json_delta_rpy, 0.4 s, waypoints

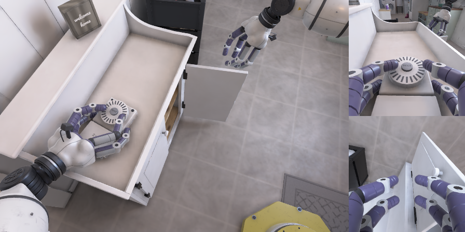R 996 -94 563, 14 38 -91, -94 33 0, 39, tips 29 -32 234, 29 32 234, -29 32 234, -29 -33 234. L 848 565 705, 54 -75 -39, -81 -58 0, 58, tips 29 50 232, 29 -33 229, -29 -74 234, -29 74 234. Camera 418 487 1432, 41 -18 -89, -42 -91 -1

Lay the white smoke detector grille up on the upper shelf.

{"right": {"position": {"x": -0.3, "y": 0.3, "z": 0.0}, "grip": 0.20, "thumb": {"thumb_x": 0.0, "thumb_y": -0.2, "thumb_z": 0.0}, "index": {"index_x": 0.0, "index_y": 0.4, "index_z": 0.1}, "middle": {"middle_x": 0.0, "middle_y": 0.4, "middle_z": 0.1}, "ring": {"ring_x": 0.0, "ring_y": 0.5, "ring_z": 0.3}}, "left": {"position": {"x": 0.0, "y": 0.1, "z": 30.0}, "grip": 0.54, "thumb": {"thumb_x": 0.0, "thumb_y": 17.2, "thumb_z": 1.8}, "index": {"index_x": 0.0, "index_y": -34.3, "index_z": 5.6}, "middle": {"middle_x": 0.0, "middle_y": 11.1, "middle_z": 0.1}, "ring": {"ring_x": 0.0, "ring_y": -10.9, "ring_z": 0.1}}}
